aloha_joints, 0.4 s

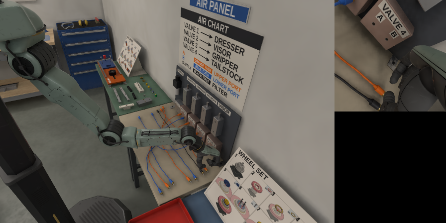R joints 51 28 68 4 -59 -32, 518 -523 30, -15 -21 -96, 90 -42 -5, 8, tips 22 37 129, 24 76 130, 8 52 90, -13 49 80. Torso joints 744. Base. Camera -123 -789 889, 61 52 -60, 65 -76 1
[0.892, 0.481, 1.193, 0.071, -1.036, -0.564, 0.07, 0.022, 0.037, 0.129, 0.024, 0.076, 0.130, 0.008, 0.052, 0.090, -0.013, 0.049, 0.080, 0.744, 0.000, 0.000, 0.000]

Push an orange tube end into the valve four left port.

[0.884, 0.500, 1.104, 0.068, -0.980, -0.578, 0.07, 0.022, 0.036, 0.129, 0.024, 0.076, 0.130, 0.008, 0.052, 0.090, -0.013, 0.049, 0.080, 0.744, 0.000, 0.000, 0.000]
